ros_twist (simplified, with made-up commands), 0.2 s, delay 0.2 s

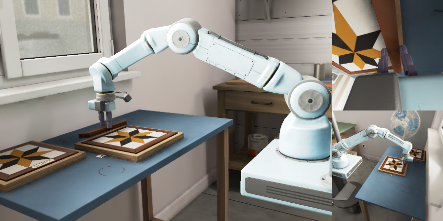R 703 173 840, 0 1 -100, 100 -4 0, 24. Camera -136 1040 1146, 54 -81 -22, -84 -55 -4

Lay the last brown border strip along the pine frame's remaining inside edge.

twist: {linear: {x: 0.000, y: 0.000, z: 0.000}, angular: {x: 0.00, y: 0.00, z: 0.00}}
gripper: {position: 0.018}
